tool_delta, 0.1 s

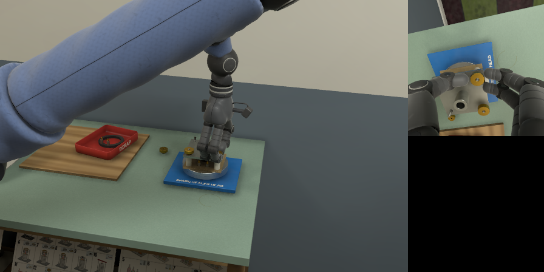R 57 534 1004, 0 100 0, -42 0 -91, 27, tips 0 -25 159, 15 23 160, -15 24 160. Base. Camera 620, 2 43 90, 100 -4 0

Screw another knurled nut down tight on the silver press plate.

R500500500500500464499t500500500i500500500m500499500 B500500500
